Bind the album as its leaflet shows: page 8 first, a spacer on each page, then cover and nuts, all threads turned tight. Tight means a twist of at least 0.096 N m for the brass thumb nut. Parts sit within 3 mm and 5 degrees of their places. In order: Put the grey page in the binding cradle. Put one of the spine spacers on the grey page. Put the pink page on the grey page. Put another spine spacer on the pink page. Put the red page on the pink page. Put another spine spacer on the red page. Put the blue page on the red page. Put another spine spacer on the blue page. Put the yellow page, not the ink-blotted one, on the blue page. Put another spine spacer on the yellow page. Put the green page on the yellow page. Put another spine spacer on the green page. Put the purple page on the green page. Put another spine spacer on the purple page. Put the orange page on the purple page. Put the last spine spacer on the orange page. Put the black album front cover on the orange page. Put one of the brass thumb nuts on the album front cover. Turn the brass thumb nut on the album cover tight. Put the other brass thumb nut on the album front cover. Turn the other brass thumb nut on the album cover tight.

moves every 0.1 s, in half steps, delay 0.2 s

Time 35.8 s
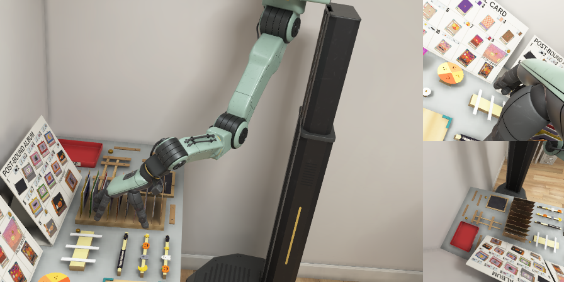C527 R464710526500600500401500515115t519487648i527625649m505626650r484626645e539667599

hold
Rm500498500
Ri497500500m500477498r500488501
Ri495500500m501448482r500451492
Ri493500499m502436455r502430465
Rm502453450r503440438
Rm502480464r504472445
Rm501495486
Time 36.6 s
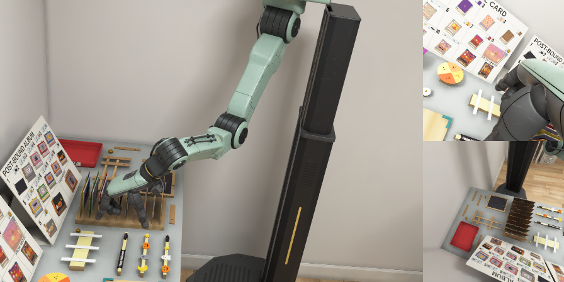C527 R464710526500600500401500515083t519487647i521622650m507557609r485554611e539667599

Rm500498492r500500491
Rm500500494
B504500504
B516500516
B530501530
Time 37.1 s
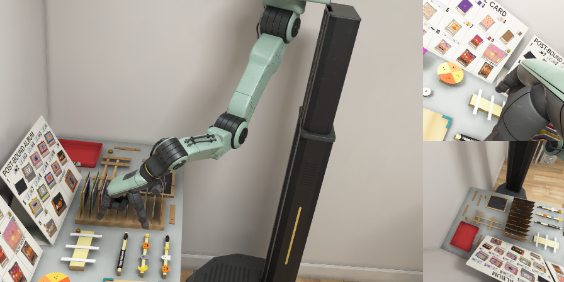C527 R464710525500600500401500514081t520487647i520621650m508553590r487548580e539667599

R494504500 B540501541
B544502545
R498502498 B543502545
B536501536
B525501524
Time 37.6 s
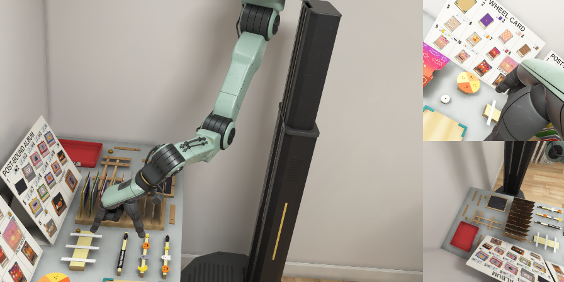C527 R463711508500600500400500498081t520487647i520621650m508553589r487548580e526667593

R503498503 B511500511
R501498504
hold
hold
R498500500
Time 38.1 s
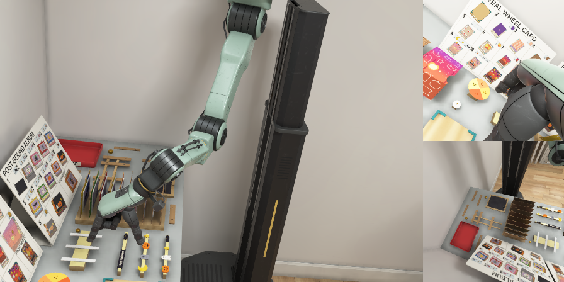C527 R463710505500600500400500495081t520487647i520621650m508553589r487548580e522667591

hold
hold
hold
hold
hold
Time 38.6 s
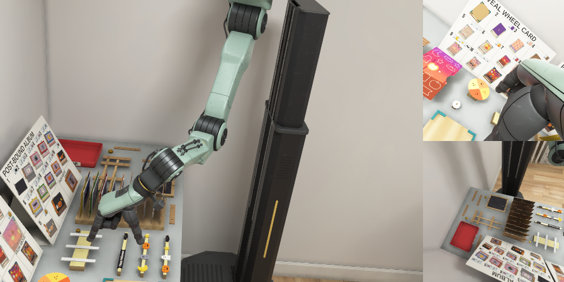C527 R463710505500600500400500495081t520487647i520621650m508553589r487548580e522667591

R489500520500498500500t500502500i500499500
R479500542500496500500t500505501i500496500
R466500570500494500500t500508501i500493500
R457498590500494500500t500509501i500494499
R451500603500492500500t500510500
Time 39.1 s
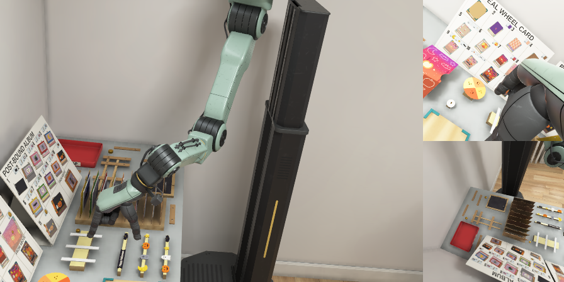C527 R459710514500600500400500492072t520492648i520614652m508553589r487548580e522671598

R445500610500492500500t500511500i500495499
R449500613500492500500t500511500i500493500
R455500614500490500500t500511500i500491500
R466500619502490500500t500511500i500490500
R479498623502490500500t500510500i500489500
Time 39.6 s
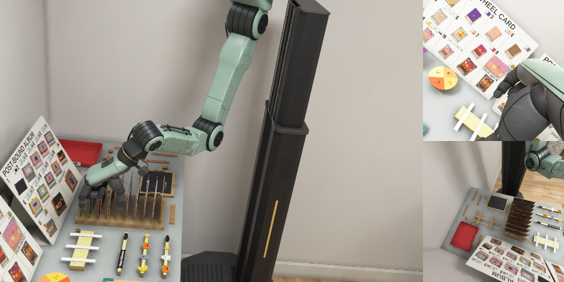C527 R445710544500600499401500484050t520509649i520603650m508553589r487548580e522682620

R493500624502490500500t500510500i500489500
R504500623502490499500t500509500i500489500
R510500622500490498500t500509500i500489500
R512500623500490500500t500509500i500489500
R512500623502490500500t500510500i501489500
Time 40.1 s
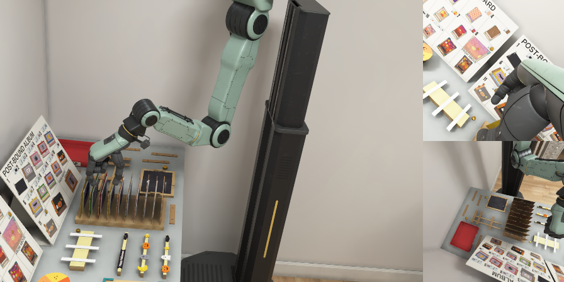C527 R443710579500600499404500474027t520524649i520586650m508553589r487548580e532688641

R512500623502490500500t500510500i501489500
R512500615502490499500t500511500i501493500
R510500606502492499500t500501499i500497499
R510500599502492500500t500508498i501489497m500500499r500500498
R513500596502492500500t500501500i500498500m500500501r500500499
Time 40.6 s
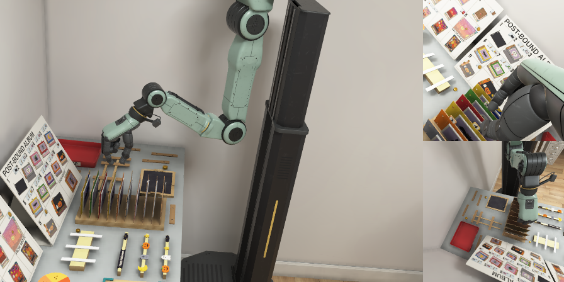C527 R447709612500600499407500464006t520537649i521572650m508553589r487548580e546689652

R516500593502492499500t500502501
R522500590502492499500t500501501m500500501r500500501
R530500586502492499500t501506498i501495498m500500499r500500499
R537500584502494499500t500502500i500501500m500500499r500500501
R542500579502494499500
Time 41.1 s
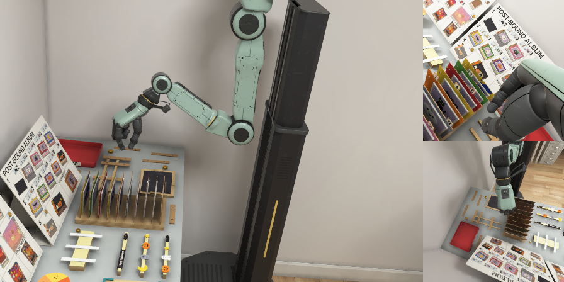C527 R453709637500600499410500456001t520541648i522569650m508553590r487548579e555689651

R547502574500494498500r500500501
R550500571500494498500
R551500569502494499500
R551502567503496497500
R550502564503496497500
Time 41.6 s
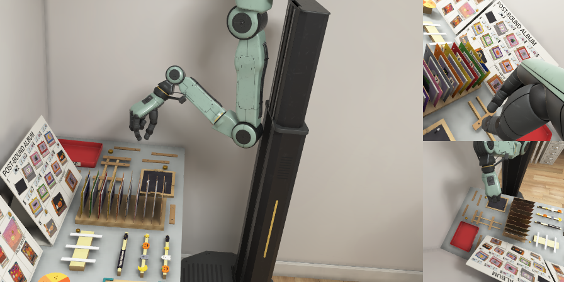C527 R467709660499600499413498451001t520541649i522570650m508553589r487548580e560688643

R550500564501494496500
R550500564501494496500
R542502554
R529502538501498496500
R515500520
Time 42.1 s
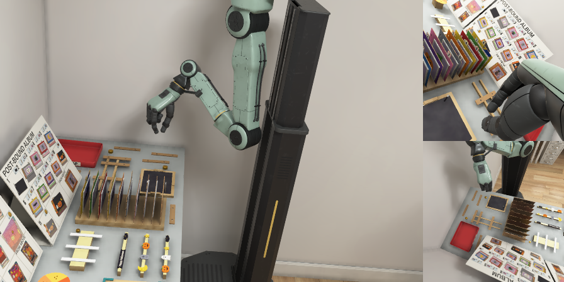C527 R479709675499600499415499447001t520541649i522570650m508553589r487548580e556688639

hold
hold
hold
R490508489491504496500
R481518477478510488500
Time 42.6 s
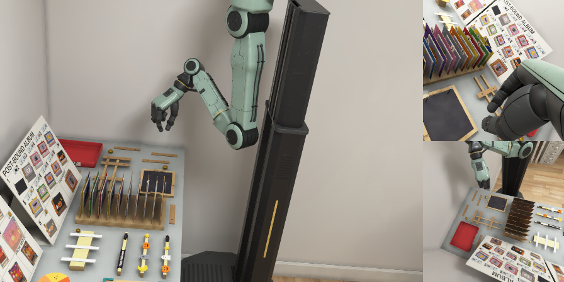C527 R481709678500600500415500447001t520541649i522570650m508553589r487548580e554688639

R470528465467514483500
R464534456457518481500
R461538449451522481500
R461540449449524481500
R463540449448524485500
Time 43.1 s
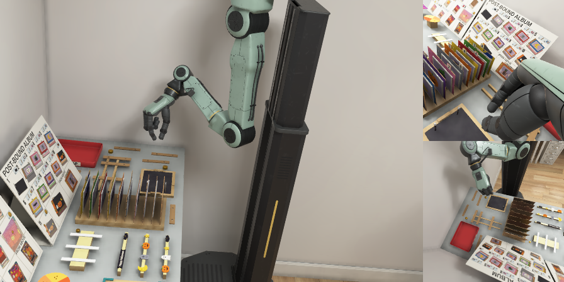C527 R473718664514591461407498462001t520541649i522570650m508553589r487548580e551689644

R465540450448524487500
R466542448447524489500
R466544448446524493500
R466544448448524495500
R468542447452522496500
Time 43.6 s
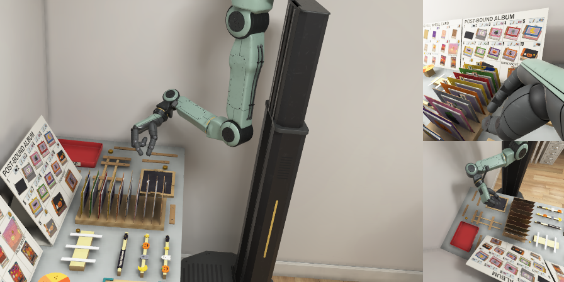C527 R464727649513562422402497481001t520541649i522571650m508553589r487548580e550689646

R474536456462518496500
R481526470474514497500
R490514483486510498500
hold
hold
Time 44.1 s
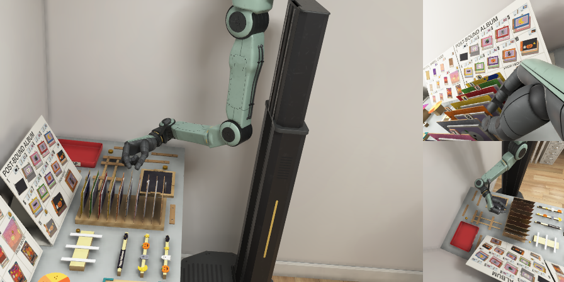C527 R457734638503534406400497496001t520541649i522571650m508553589r487548580e550689647

hold
R501514488
R502526478
R503528472
R502526469
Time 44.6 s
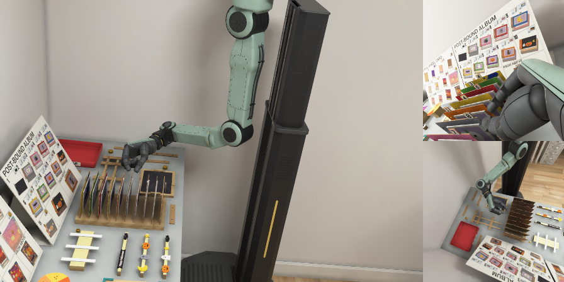C527 R457737636502534406400497497001t520541649i522571650m508553589r487548580e551689647

R501520471
R502512476
R501508480
R501506482
R501504488
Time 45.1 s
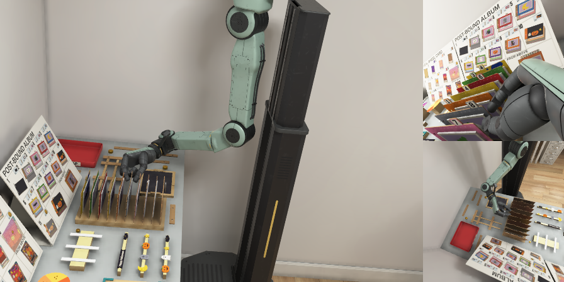C527 R457742628502534406400497497001t520541649i522571650m508553589r487548580e553689646

hold
hold
Rt500503500i500499500
Rt500506500i500496500
hold
Rt500505500i501495500
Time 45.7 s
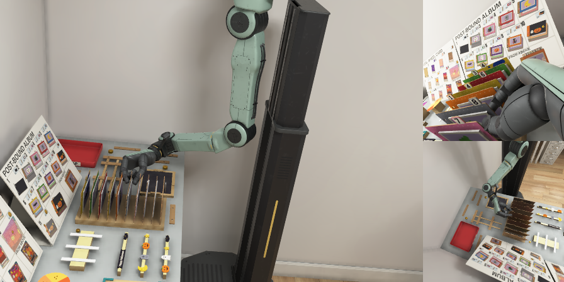C527 R457742627502534406400497497000t520545649i522568650m508553589r487548580e553689646

Rt500501500i500498500
Rt501511496i502489496m500500499r500500498
Rt502522491i504479491m500500496r500500496
Rt503530486i505472486
Rm500500496r500500496
R500498500i504472486m500500496r500500497
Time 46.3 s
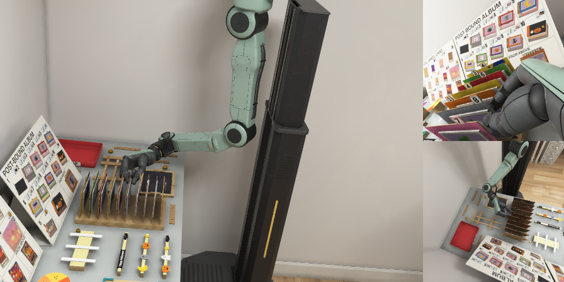C527 R458742627502534406400497497000t520548648i523566650m508553587r487548577e553689646

R500490500m500500496r500500497e500490500
R500474500m500500496r500500497e500474500
R500460500e500462500
R500452500t504529487m500500496r500501497e502458499
R500450500e502458499
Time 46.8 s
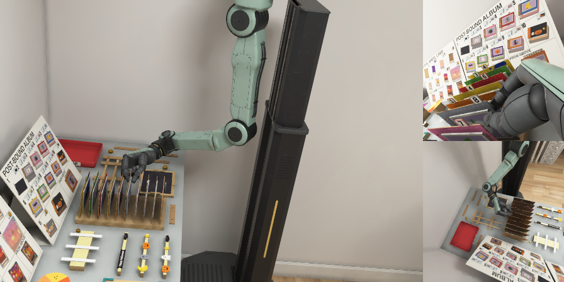C527 R458737627502534406400497497000t519549648i522565650m508553580r487548572e554684646

R500454500e500460500
R500460500t506528488m500501498r500501498e500460500
R500468500e498460501
R500482500e493468502
Rr499502499
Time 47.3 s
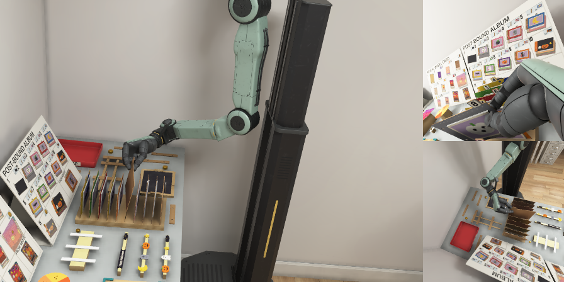C527 R458725627502534406400497497000t518549648i522565650m508554577r487550569e554672646

hold
hold
R500498500
hold
R500498508499504496500
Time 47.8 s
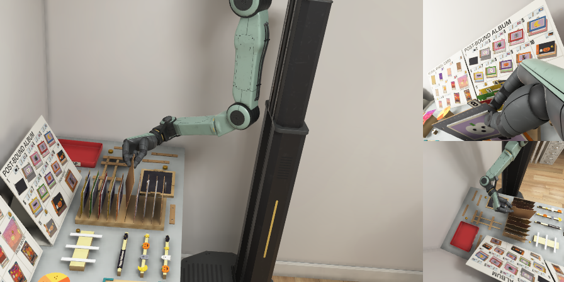C527 R458724627502534406400497497000t518549648i522565650m508554576r486552568e553671646

R501500521499512489500
R502500542499518481500
R503496569499522471500
R506492590500520469500
R506490605501510473500t507528488i505473487
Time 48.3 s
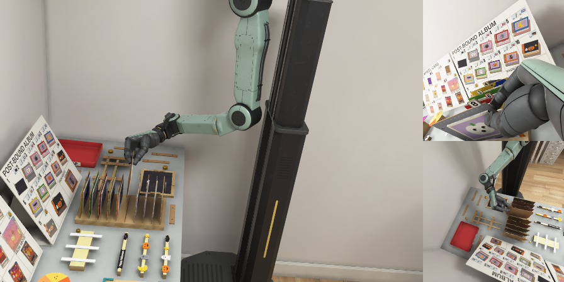C527 R458724636495533406401512510000t518549648i522565650m508554576r486552568e555670644

R508492614503504472500
R510494614504500468500
R512500598504500460500
R516508576504500452500
R520516552506500446500
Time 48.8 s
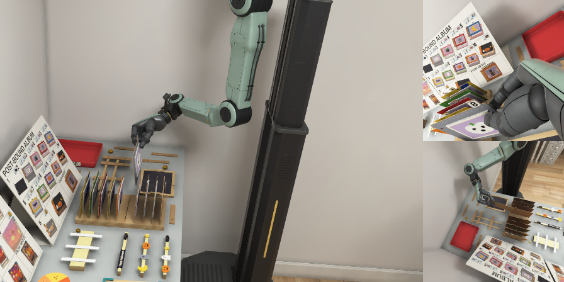C527 R461722666499536407410541517000t519549648i523565650m508554576r486552568e544671652

R520522534506500444500
R519524523506500444500
R519526521506500446500
R520528519506500446500t507528488
R518526519506500444500
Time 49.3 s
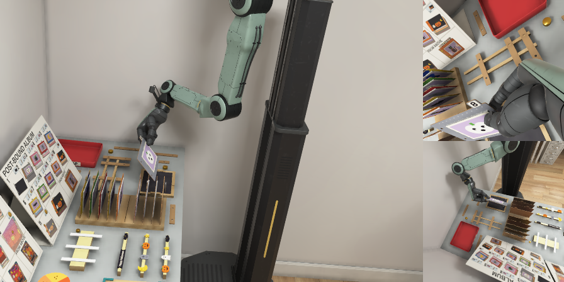C527 R467729676516535408443579521000t519549648i523565650m508554576r486552568e536670661

R514528516506500444500
R508532510506500446500
R503534505505500448500
R500534502506500452500t508528488
R498530501506500458500
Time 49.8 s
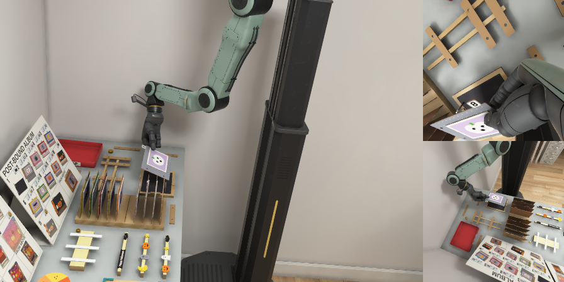C527 R471738679532525409495597524000t519549648i523565650m508554576r486552568e522667671

R498522500506500468500
R498514500503500478500
R500506500502500490500
R500500500
hold
